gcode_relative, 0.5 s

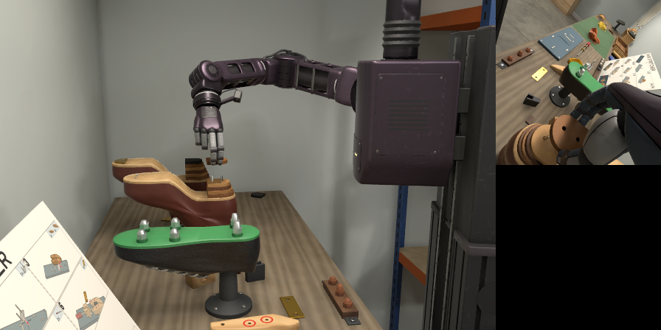R 423 -113 239, 0 0 -100, -28 96 0, 38, tips 12 13 105, 20 63 106, 5 63 105, -9 36 47, -18 35 43. Base. Camera 202 909 456, 14 -97 -22, -99 -14 -1

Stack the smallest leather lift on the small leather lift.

G91 G1 X-0.2 Y-0.7 Z-21.6 A0.0 B0.0 C0.0 S23.2
M100 (thumb) 1.3 -0.1 0.1
